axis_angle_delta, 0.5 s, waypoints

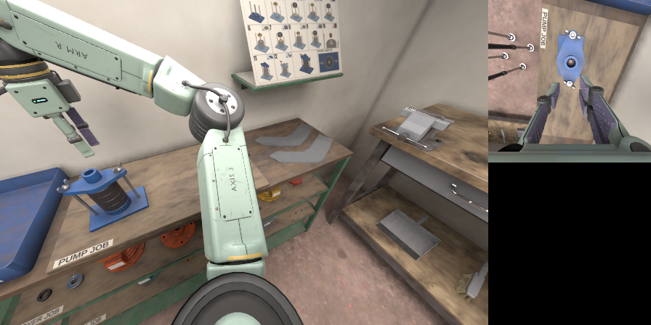R 587 342 257, 1 1 -100, 85 52 1, 34. Base. Camera 239 -8 487, 74 -7 -67, -9 -100 0

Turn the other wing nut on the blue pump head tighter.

position: 1.3 -2.5 -5.4; rotation: -0.01 0.00 1.00 51.9
base: 0.0 0.0 0.0
